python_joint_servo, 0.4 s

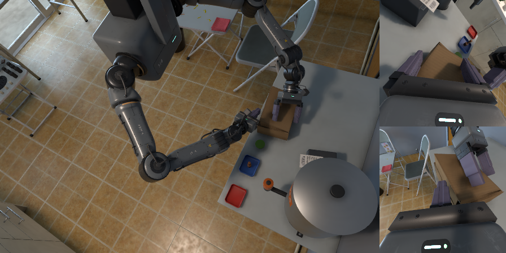R joints 64 47 -102 102 -5 10 -126, 489 -24 123, 25 87 -42, 97 -24 8, 0. L joints 70 24 -96 63 -26 28 -99, 615 -11 100, 11 -82 -56, -84 -38 38, 94. Torso joints 475. Base. Camera 659 -587 1217, -36 31 -88, 89 41 -22
right.servo_j([1.119, 0.826, -1.775, 1.776, -0.080, 0.168, -2.199])
right.gripper.move(0.000)
left.servo_j([1.216, 0.413, -1.682, 1.099, -0.454, 0.484, -1.727])
left.gripper.move(0.094)
torso.move(0.475)
base.move(0.000, 0.000, 0.000)

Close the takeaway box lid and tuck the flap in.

right.servo_j([1.087, 0.975, -1.723, 1.960, -0.043, -0.057, -1.853])
left.servo_j([1.173, 0.481, -1.691, 1.229, -0.302, 0.333, -1.871])
